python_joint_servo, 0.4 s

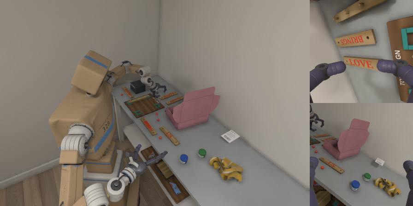R joints 8 54 36 129 -61 27 152, 370 -261 347, 51 86 -7, 82 -46 33, 126, tips 0 -74 146, 0 74 147. L joints 64 78 -56 121 -84 -39 146, 422 512 130, 56 32 -76, -74 -23 -64, 42, tips 0 29 130, 0 -29 131. Torso joints 461. Base. Camera 392 -795 1030, -2 79 -61, 100 4 3
right.servo_j([0.132, 0.940, 0.625, 2.258, -1.063, 0.465, 2.654])
right.gripper.move(0.126)
right.move_thumb(0.000, -0.074, 0.146)
right.move_index(0.000, 0.074, 0.147)
left.servo_j([1.120, 1.353, -0.972, 2.113, -1.463, -0.679, 2.555])
left.gripper.move(0.042)
left.move_thumb(0.000, 0.029, 0.130)
left.move_index(0.000, -0.029, 0.131)
torso.move(0.461)
base.move(0.000, 0.000, 0.000)

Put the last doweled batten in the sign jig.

right.servo_j([0.135, 0.941, 0.625, 2.258, -1.064, 0.466, 2.657])
left.servo_j([1.490, 1.212, -1.238, 1.666, -1.458, -0.171, 2.544])
left.move_thumb(0.000, 0.030, 0.130)
left.move_index(0.000, -0.030, 0.130)
torso.move(0.459)
base.move(0.000, 0.000, 0.001)
